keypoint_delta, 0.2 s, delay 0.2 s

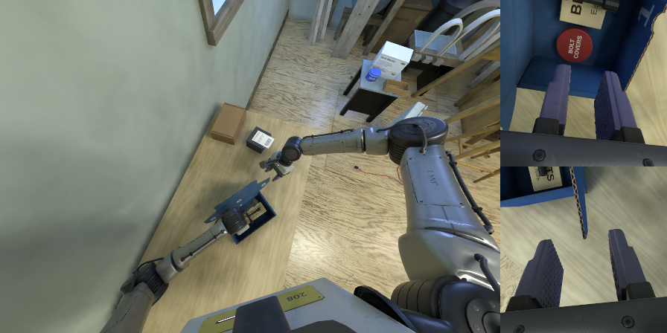R 102 716 243, -35 90 -27, -56 3 83, 43. L -46 786 41, 6 100 4, 59 0 -81, 25. Base. Camera 945, 0 93 36, 100 0 0

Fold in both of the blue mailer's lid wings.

R500500500 L393444435531496507509498523 B500500500
